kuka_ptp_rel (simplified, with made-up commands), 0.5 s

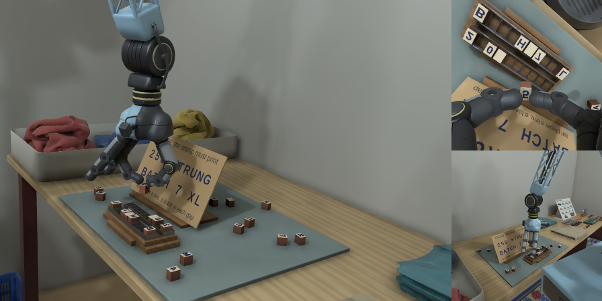R joints 22 31 26 131 -30 23 -107, 543 53 103, 1 0 -100, -72 69 0, 7, tips 0 -18 158, 30 117 164, 0 13 160, -30 114 166. Torso joints 516. Base. Camera 288 -922 443, 40 88 -25, 92 -39 8

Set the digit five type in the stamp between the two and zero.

PTP_REL {A1 1.97, A2 2.03, A3 -8.01, A4 -2.71, A5 6.48, A6 -1.67, A7 14.00}
GRIP(0.0)
